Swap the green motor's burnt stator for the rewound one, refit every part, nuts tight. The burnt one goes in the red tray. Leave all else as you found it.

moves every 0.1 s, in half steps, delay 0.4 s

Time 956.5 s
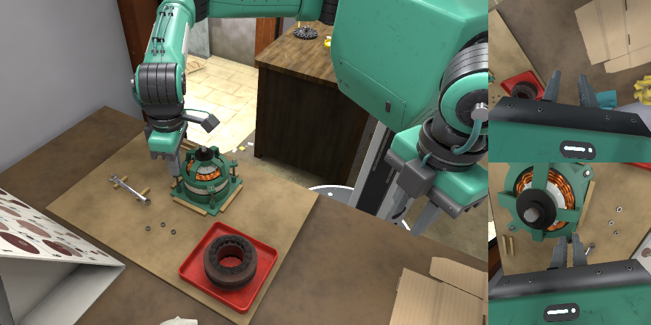C544 R466631383500600500466500406010e468570476 L561595324500600500547500412030e642566288

R499492502500568500500e502492494
R499492502500522500500e502492494
hold
hold
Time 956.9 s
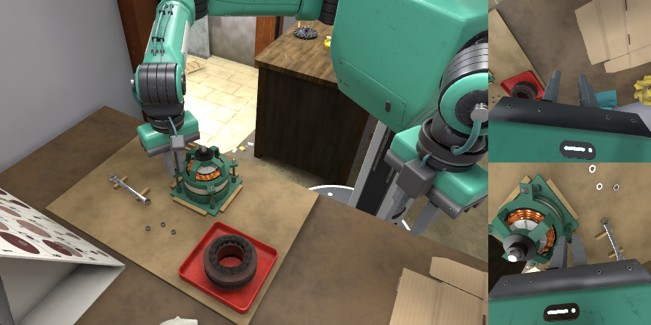C544 R466631383500600500406500466010e468570476 L561595324500600500547500412030e642566288

R501498502500500500500
hold
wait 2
R501498502500500500510
R501498502500500500507
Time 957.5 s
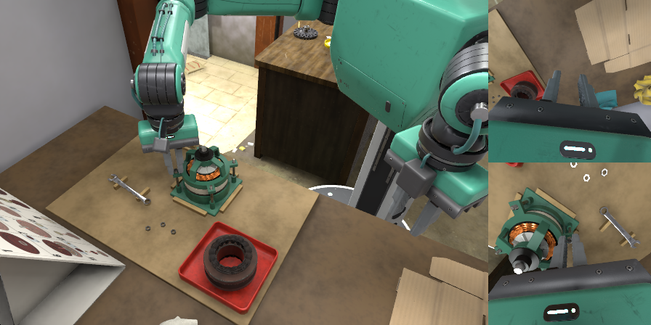C544 R466631383500600500403500476010e468569476 L561595324500600500547500412030e642566288

hold
R501496502500494500500
R499494502498486499500
R499494502498452499500
R501496502500412500500
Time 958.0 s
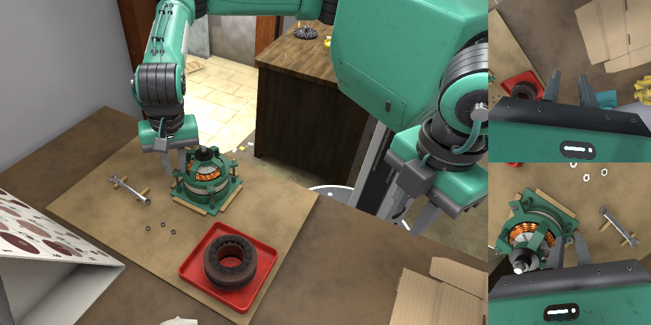C544 R466631383500600501403500476017e468569476 L561595324500600500547500412030e642566288

R501498502500392500500e501506498
R501500502498388499500
R501500502498388499500e500502500
R499500502500388500500
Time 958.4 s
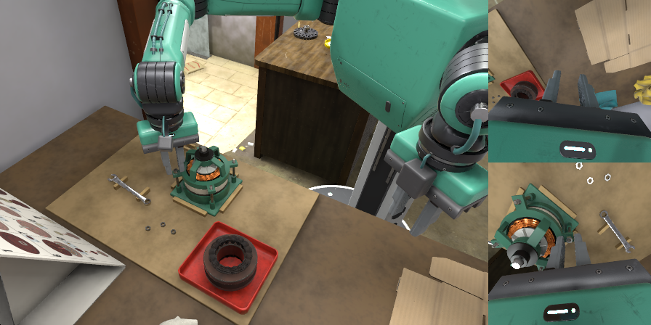C544 R466631383500600500413500450017e468570476 L561595324500600500547500412030e642566288

R499498502500388500500
R501500502500388500500e500510500
R501500504500388500500
R501498504500388500500e501500498
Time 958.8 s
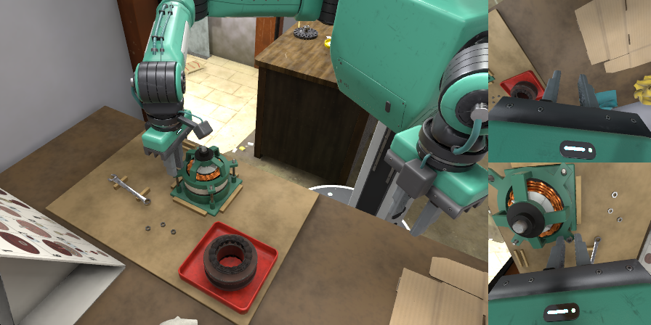C544 R466631383500600500480500402017e468570477 L561595324500600500547500412030e642566288

R501498502500388500500
R501498502500386500500
R501500502500386500500e501504498
R499498502500388500500
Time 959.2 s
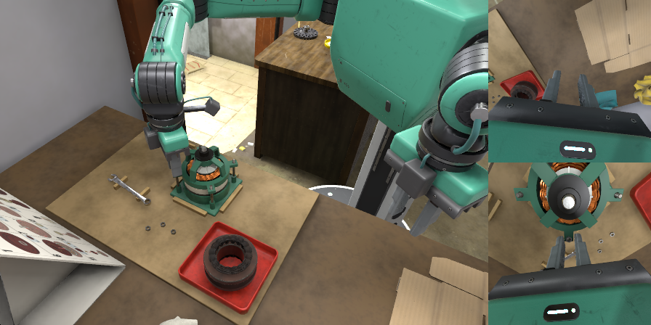C544 R466631383500600500561500421017e468571477 L561595324500600500547500412030e642566288

R499498502500388500500
R501500502500388500500e501504498
R501500502500386500500
R501498502500388500500
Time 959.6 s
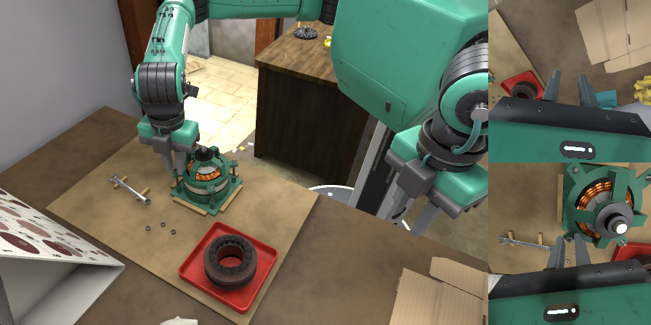C544 R466631383500600500600500495017e468572477 L561595324500600500547500412030e642566288

R501498502500388500500e501504498
R501500502500388500500
R501500502500388500500e501504498
R501500502501386498500
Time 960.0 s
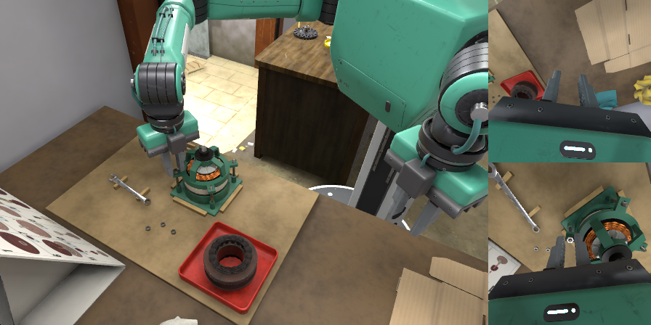C544 R466631383500600500576500565017e468573477 L561595324500600500547500412030e642566288

R501498502500386500500e501502498
R501498502498390499492
R501498504498424499500
hold
